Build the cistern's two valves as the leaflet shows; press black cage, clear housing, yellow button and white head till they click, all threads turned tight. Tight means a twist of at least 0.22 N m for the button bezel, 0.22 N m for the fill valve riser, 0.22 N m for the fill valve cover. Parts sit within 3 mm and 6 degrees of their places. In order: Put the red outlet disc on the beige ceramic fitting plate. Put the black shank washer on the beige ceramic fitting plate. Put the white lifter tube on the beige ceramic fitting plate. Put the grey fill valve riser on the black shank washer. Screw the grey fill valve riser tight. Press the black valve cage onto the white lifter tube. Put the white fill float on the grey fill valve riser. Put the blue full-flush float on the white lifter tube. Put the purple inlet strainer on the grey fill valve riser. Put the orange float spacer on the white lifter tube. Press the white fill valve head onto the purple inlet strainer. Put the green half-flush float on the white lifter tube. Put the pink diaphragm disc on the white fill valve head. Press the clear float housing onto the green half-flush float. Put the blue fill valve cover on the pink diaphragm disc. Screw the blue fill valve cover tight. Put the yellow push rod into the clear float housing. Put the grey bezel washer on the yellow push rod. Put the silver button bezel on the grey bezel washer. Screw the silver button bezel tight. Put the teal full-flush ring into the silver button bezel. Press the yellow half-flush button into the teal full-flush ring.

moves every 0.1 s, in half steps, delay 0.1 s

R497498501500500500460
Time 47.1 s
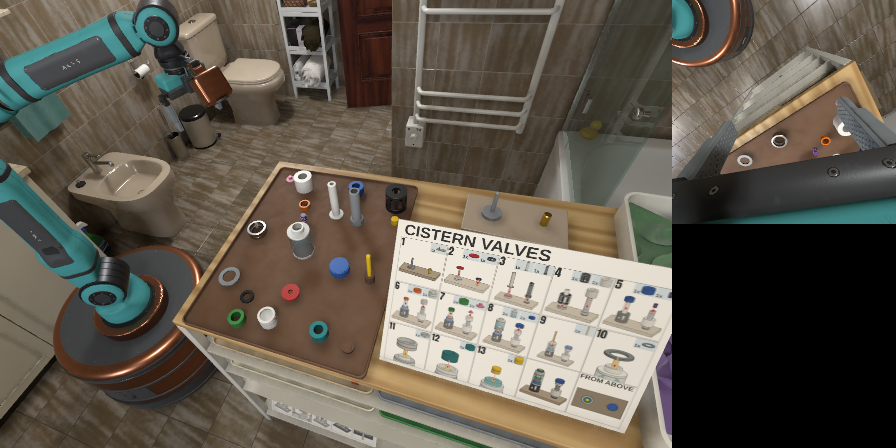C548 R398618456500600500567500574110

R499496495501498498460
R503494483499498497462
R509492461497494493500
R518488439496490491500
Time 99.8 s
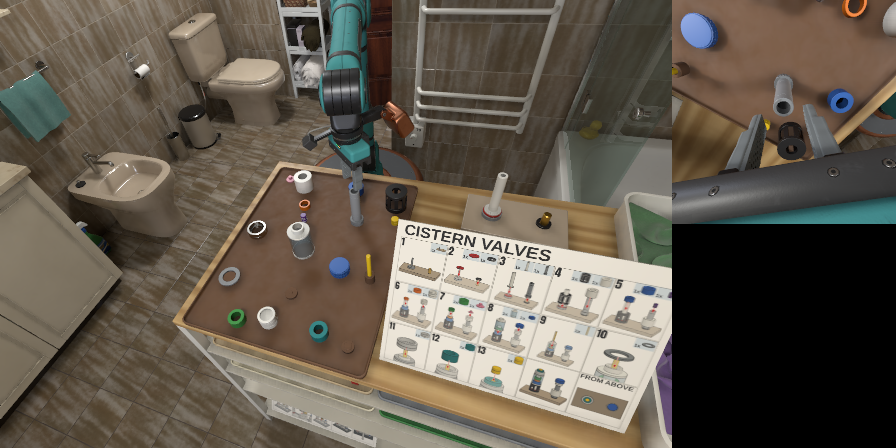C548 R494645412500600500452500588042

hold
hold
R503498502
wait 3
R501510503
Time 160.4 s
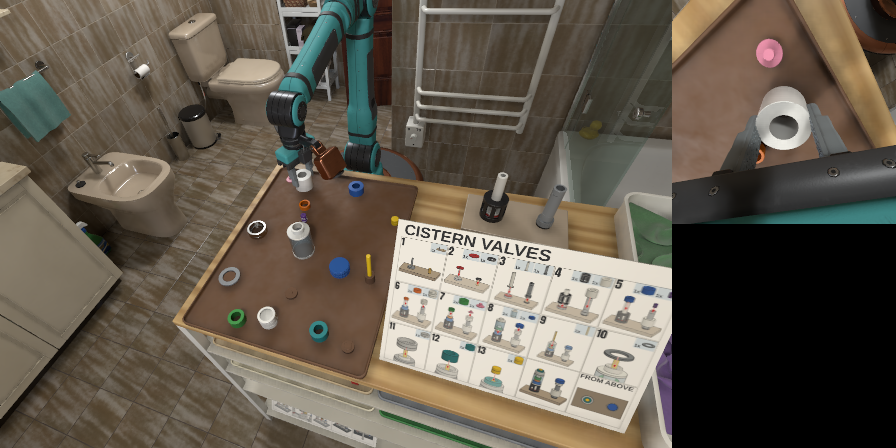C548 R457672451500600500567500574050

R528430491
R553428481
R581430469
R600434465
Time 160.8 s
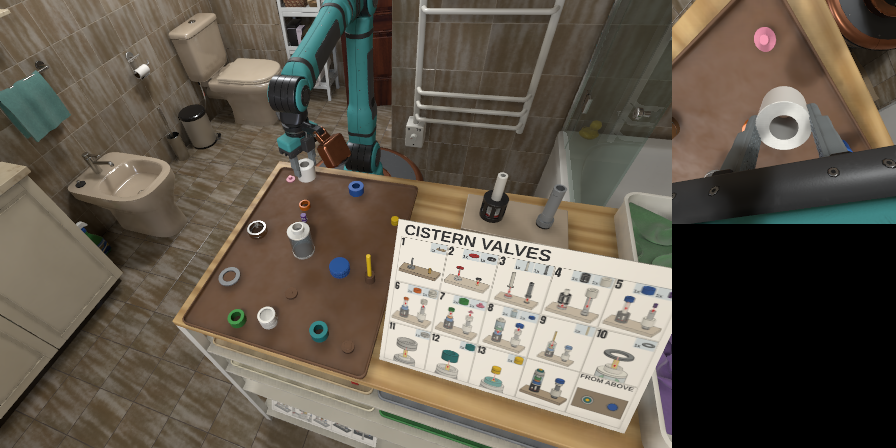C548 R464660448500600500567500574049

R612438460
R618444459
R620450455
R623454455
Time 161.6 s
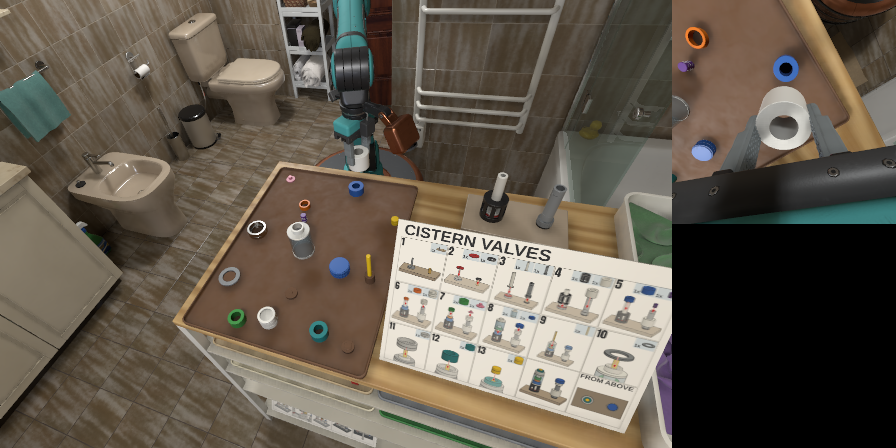C548 R504643434499600500567500574050

R625468454
R625468454
R625472454
R625474454
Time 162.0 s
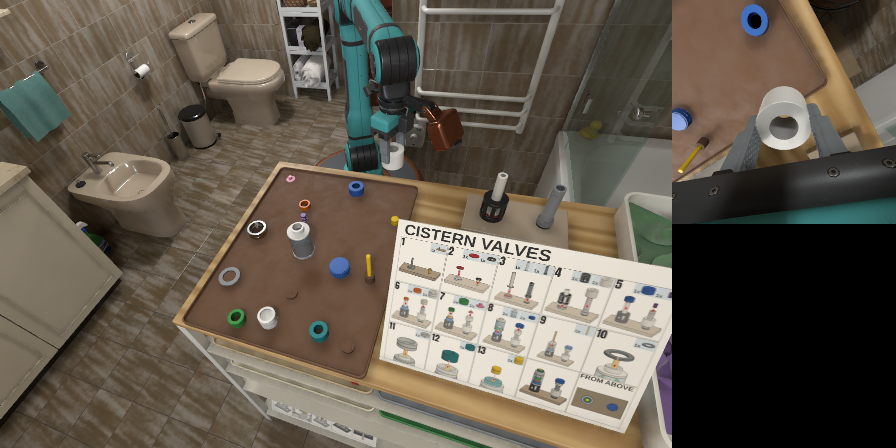C548 R523639427499600500567500574050

R627476452
R627478452
R627480452
R627482452
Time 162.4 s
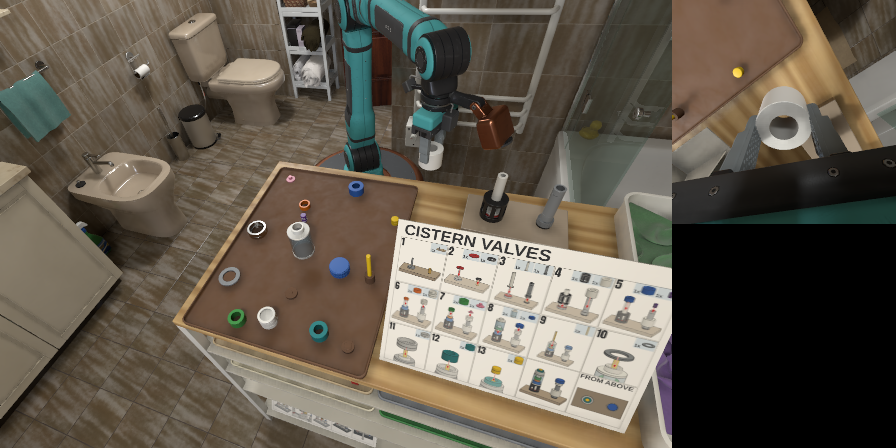C548 R547634418499600500567500574050

R627484452
R627488452
R625492454
R625494454
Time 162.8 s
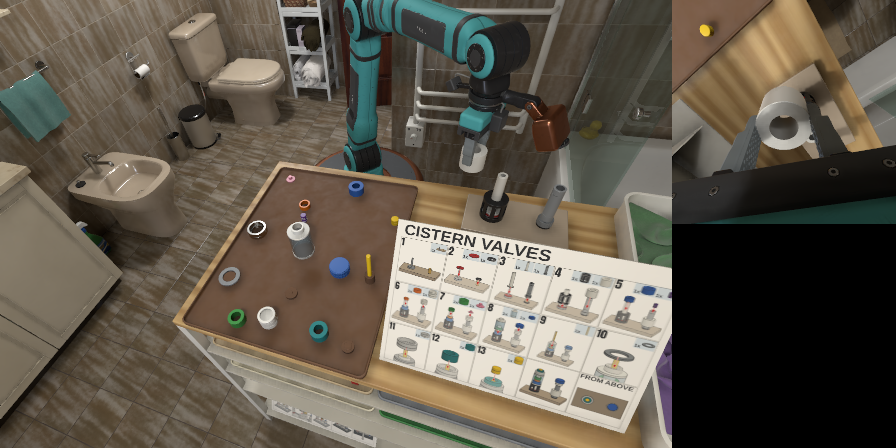C548 R569632410500600500567500574050

R625498454
R625502454
R623510455
R617514456
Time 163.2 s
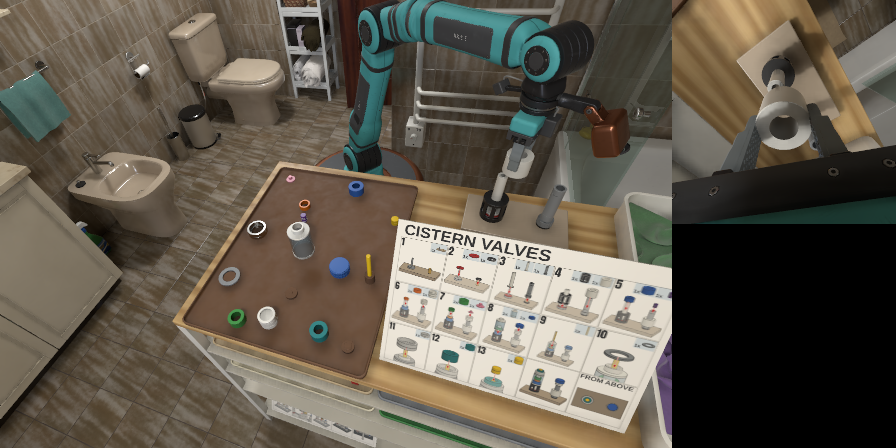C548 R591633402500600500567500574049

R601518463
R581518469
R556516480
R536512487
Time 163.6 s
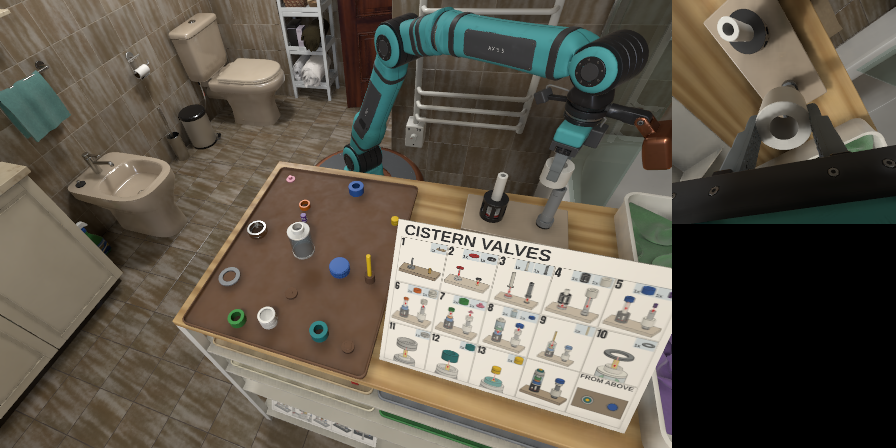C548 R606636396500600500567500574049

R517506494
hold
hold
hold
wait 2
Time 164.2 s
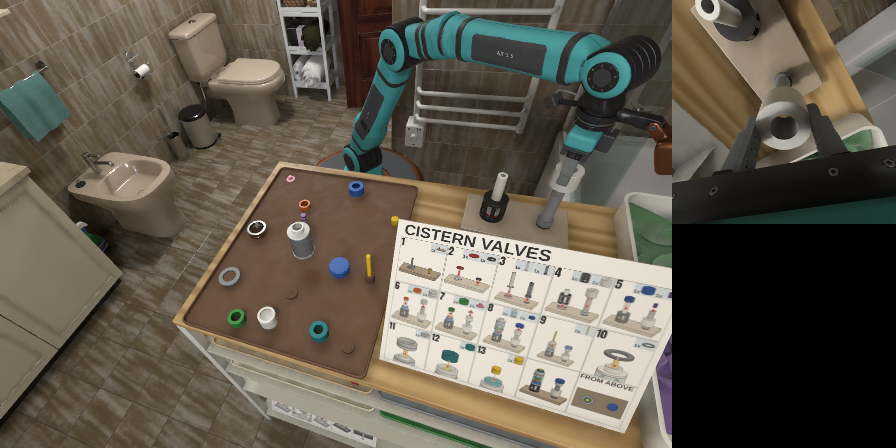C548 R609637395500600500567500574049

R496496502
R495496501
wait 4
R496500502
R499506502
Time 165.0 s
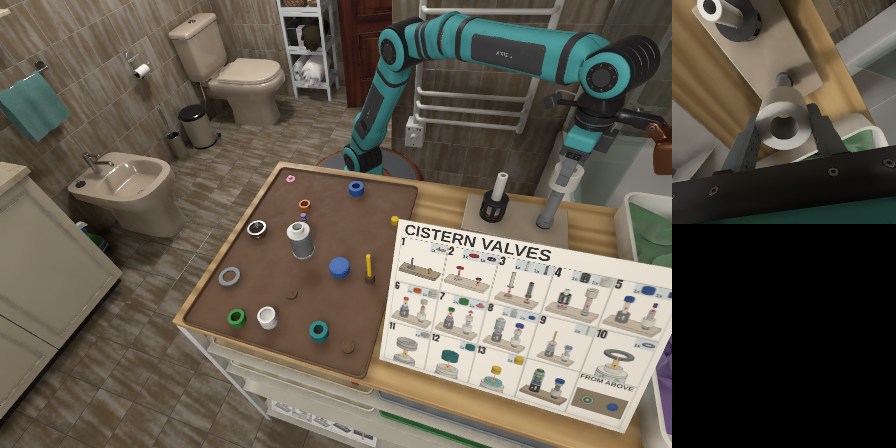C548 R608637395500600500567500574049

R499508502
R499508502
R496508502
R496508502
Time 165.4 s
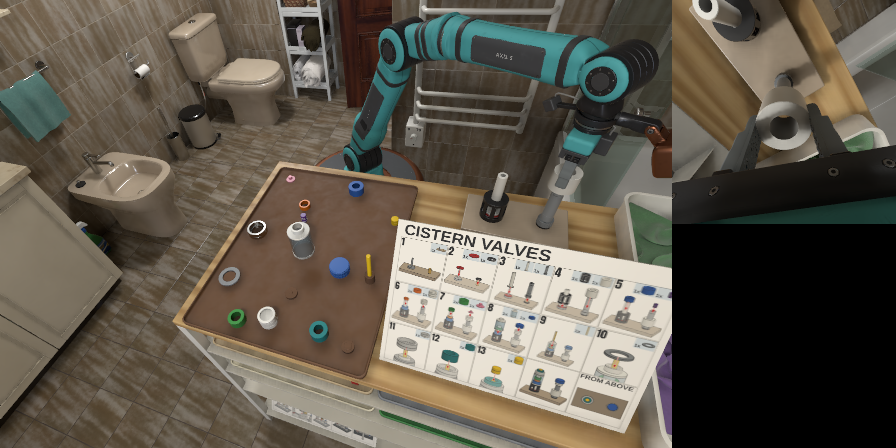C548 R608639395500600500567500574049

R496508502
R499508502
hold
hold
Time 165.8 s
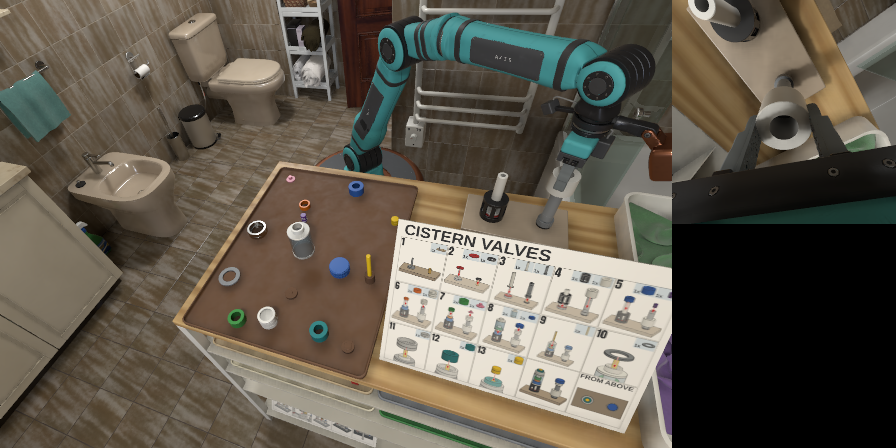C548 R608641395500600500567500574049

hold
hold
R496506502
R496516502
R497536501
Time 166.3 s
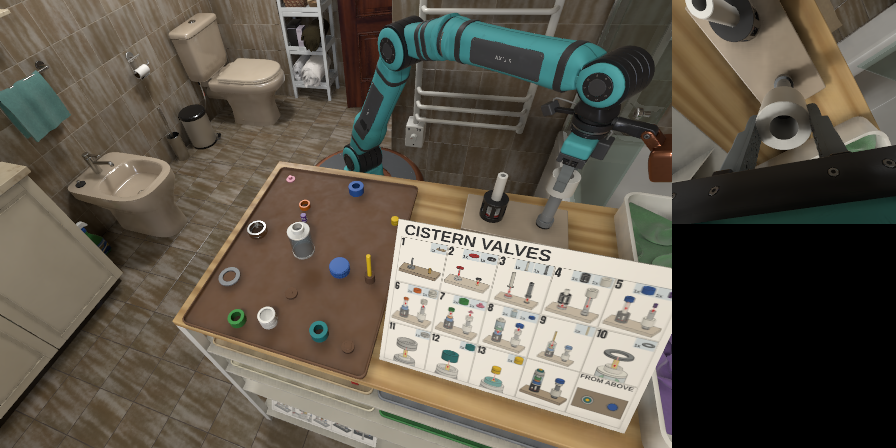C548 R608642395500600500567500574049

R497552501
R497566501
R496570502
R498564503
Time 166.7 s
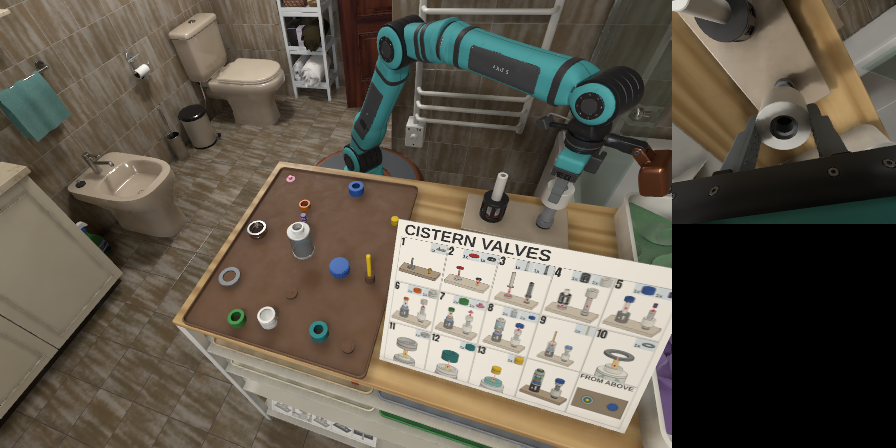C548 R608653395500600500567500574049

R498558503
R499546502
R497536501
R497524501
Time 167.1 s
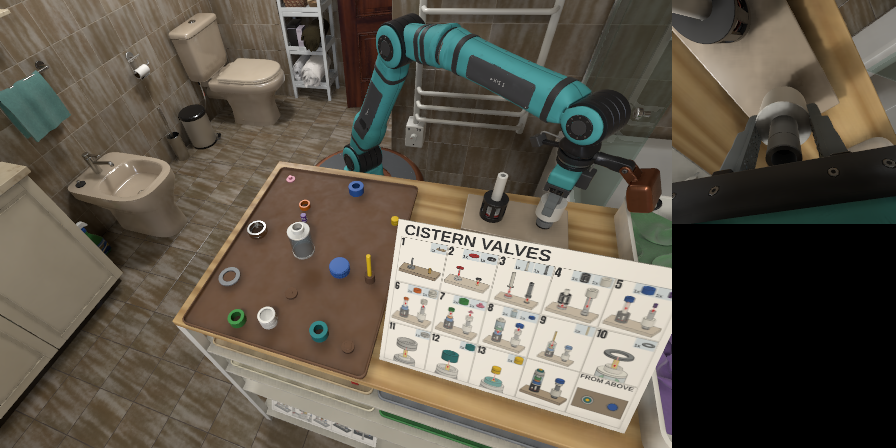C548 R608662395500600500567500574049

R496514502
R498506503
R499500502500500500515
hold
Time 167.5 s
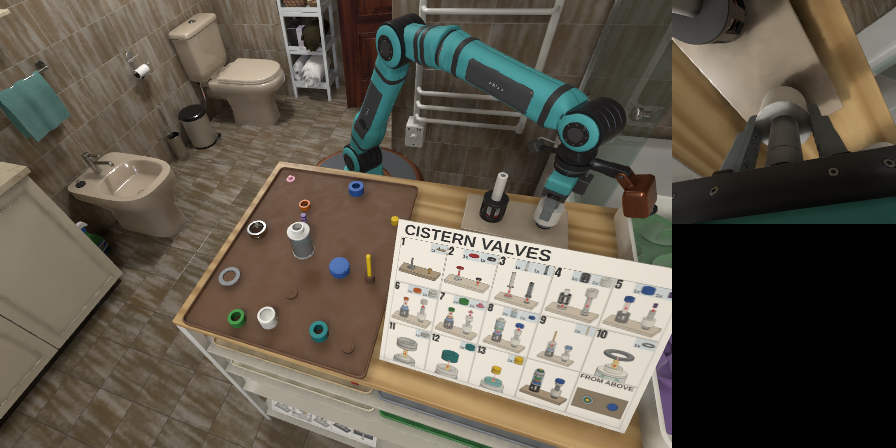C548 R608665395500600500567500574064

hold
hold
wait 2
R497486501
R496472502
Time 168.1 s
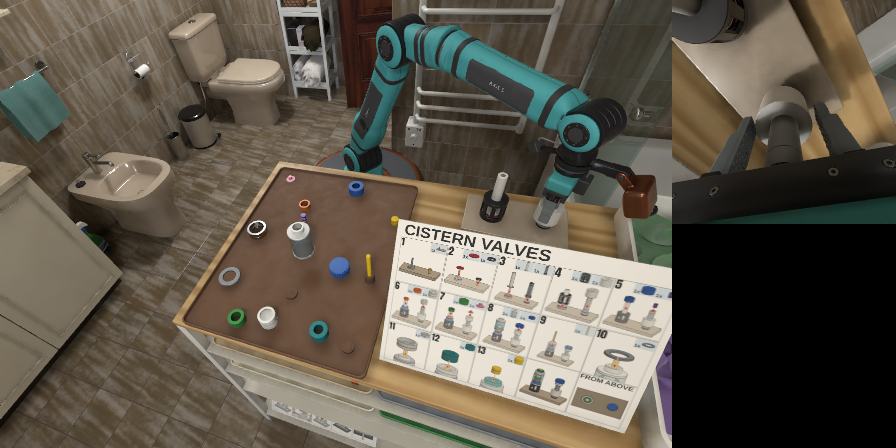C548 R608665395500600500567500574064

R492448505
R486426508
R468408514498502499500
R449400523500506500500
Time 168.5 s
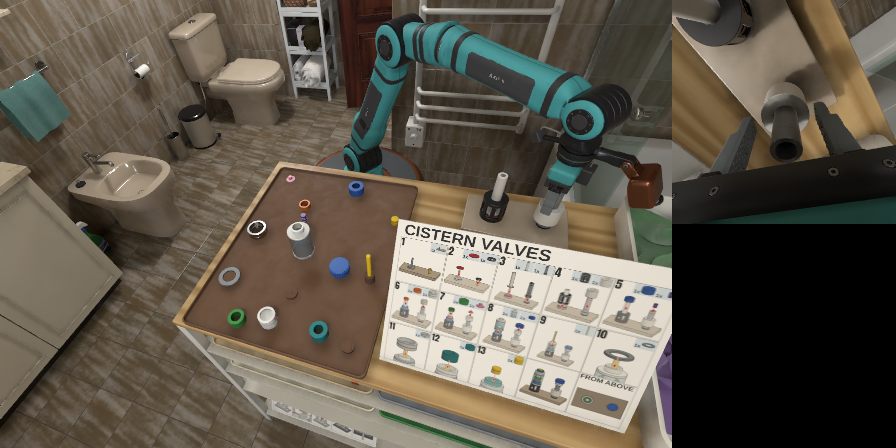C548 R606654396500600500567500574064

R424410534500508500500
R404426543500510500496
R390448548500512500500
R380464552500514500500
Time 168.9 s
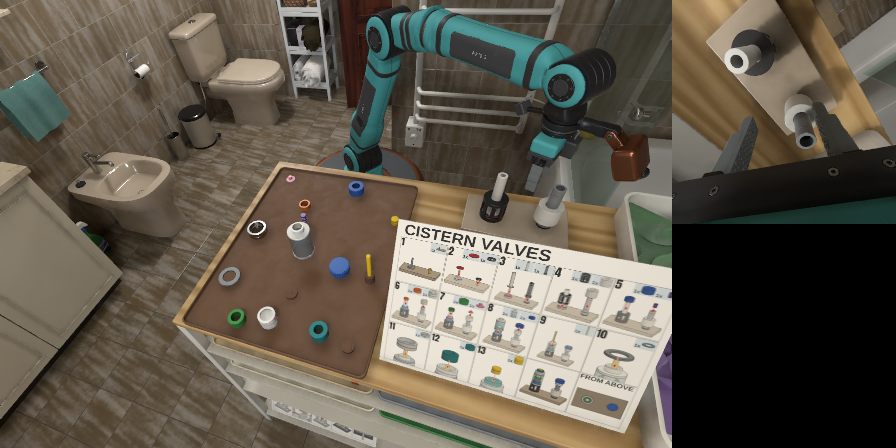C548 R592641402500600500571500570060

R378482553500514500500
R377494554500514500500
R377504554500514500500
R377512554499514502500
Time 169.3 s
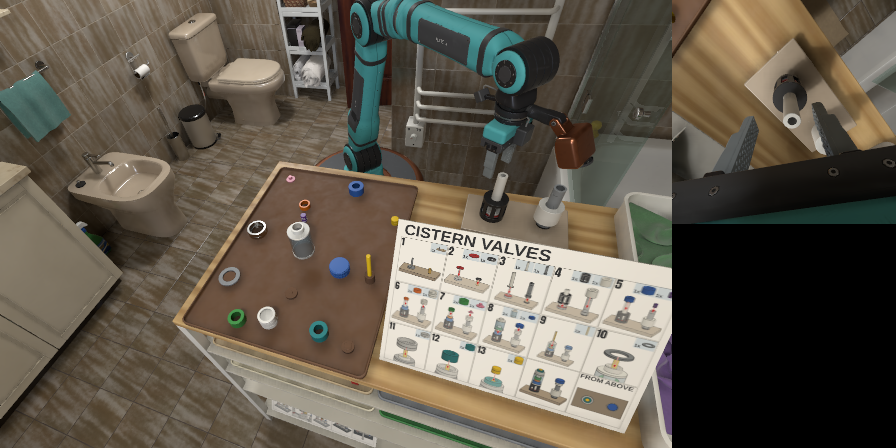C548 R571639410501600500577499564060

R377518554499514502500
R378524553499512502500
R379528554502512501500
R380530552502512501500
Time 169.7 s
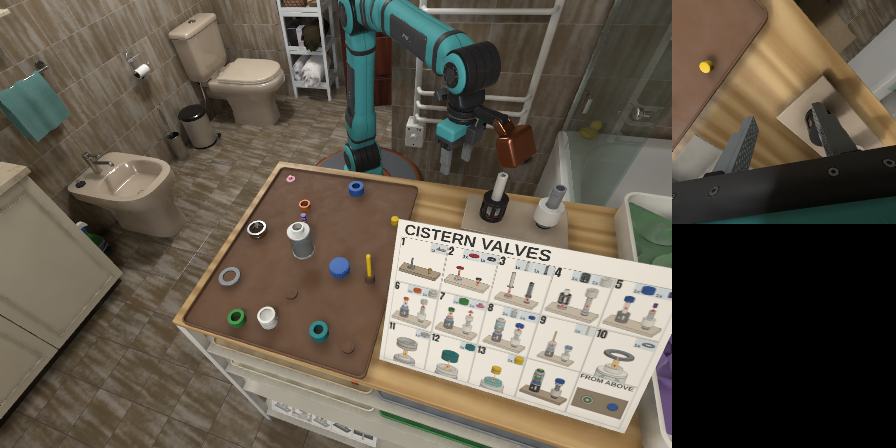C548 R550644419500600500581500558060

R380534552500514500500
R382536553499514502500
R382540553499512502500
R385542552499512502500
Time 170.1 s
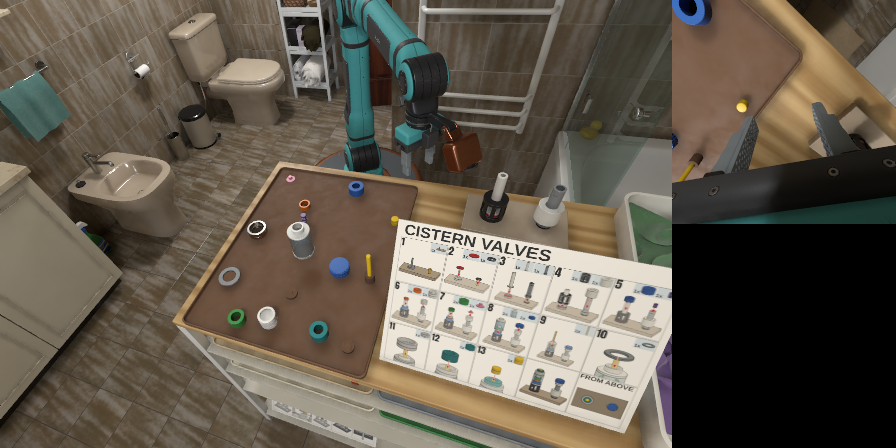C548 R530650427501600500586500551060

R386546551500512500500
R387548549500512500500
R390552548501512503500
R395552547501512503500
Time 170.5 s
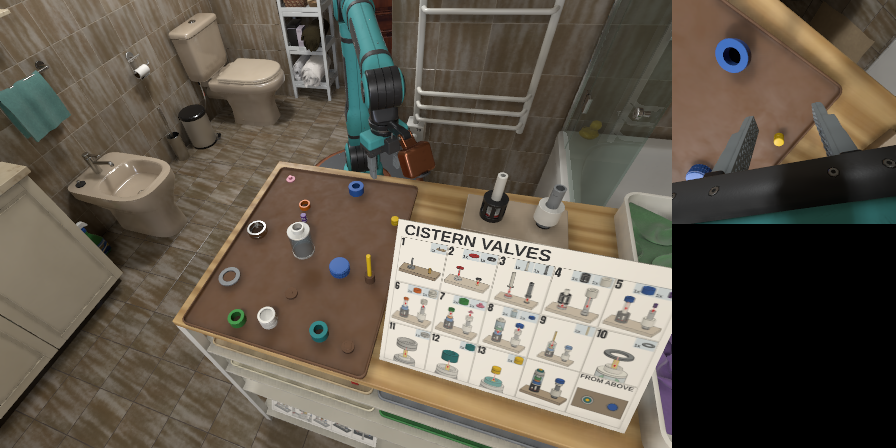C548 R511658435501600500589499545060

R410548542501510503500
R427540533499508502500
R449528523499506502500
R466520514
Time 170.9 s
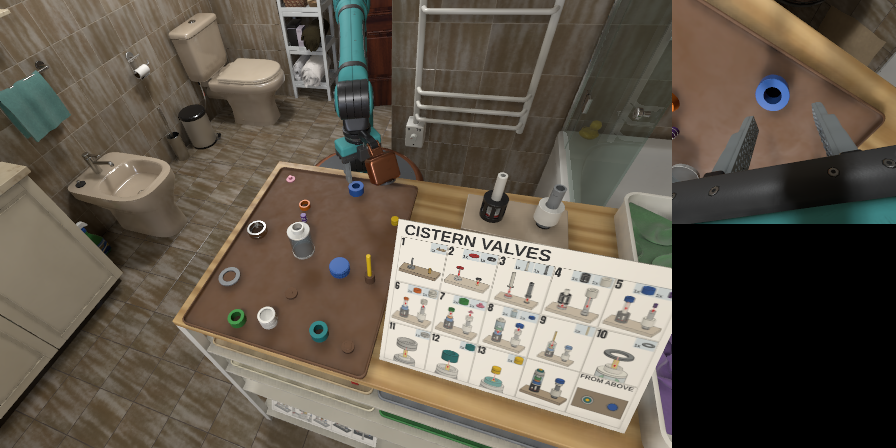C548 R497666441501600500592499540060

hold
R492502505
hold
hold
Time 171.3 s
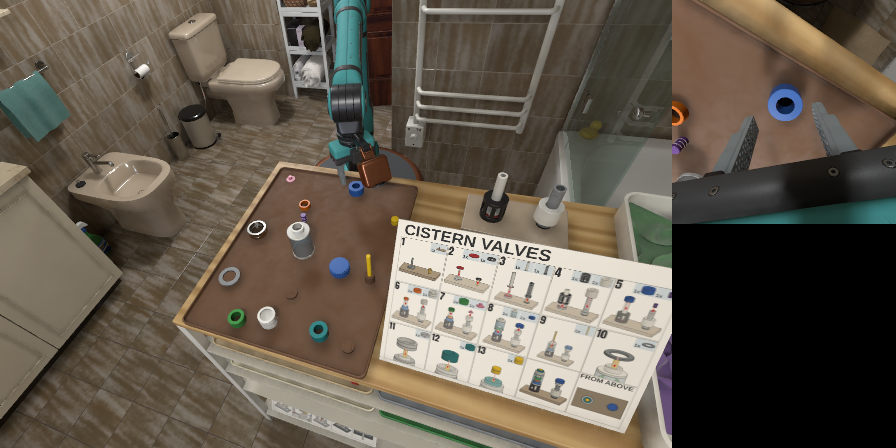C548 R495668442500600500592500539060

hold
hold
hold
R502498501
R503498502
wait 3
R501506503
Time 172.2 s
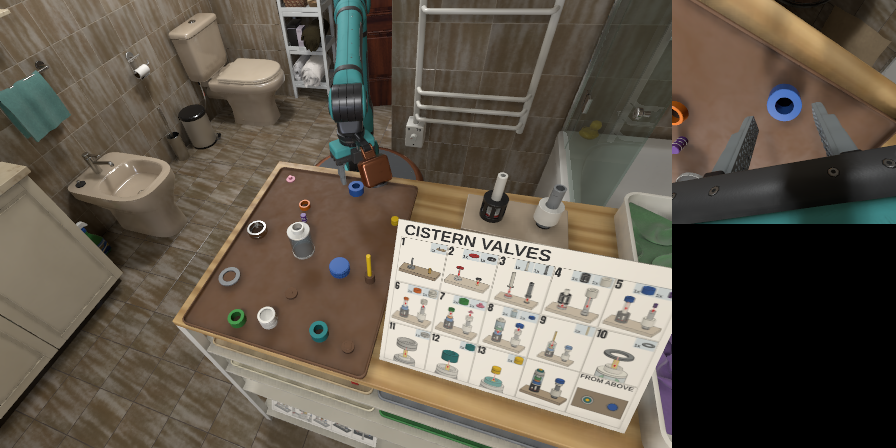C548 R495668442500600500592500539060

R501516503
R501532503
R501542503
R499544502
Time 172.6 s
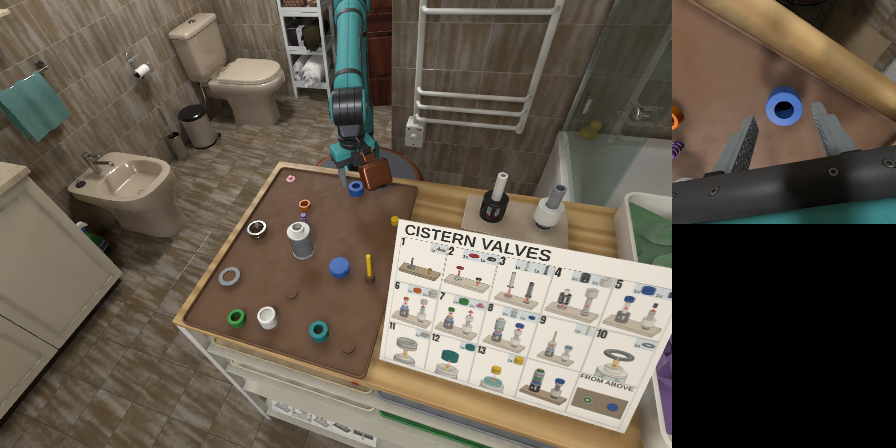C548 R495672442500600500592500539060

R501538503
R499528502
R502518501
hold
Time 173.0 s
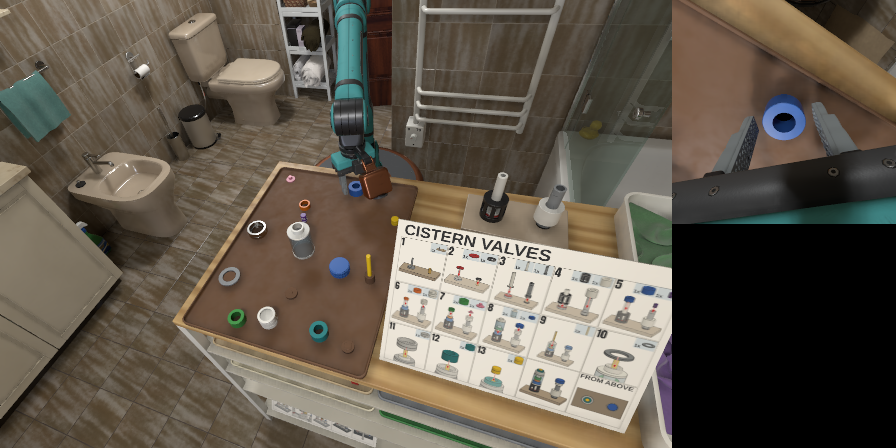C548 R495678442500600500592500539060

hold
R499500502
R499498502500500500472
hold
hold
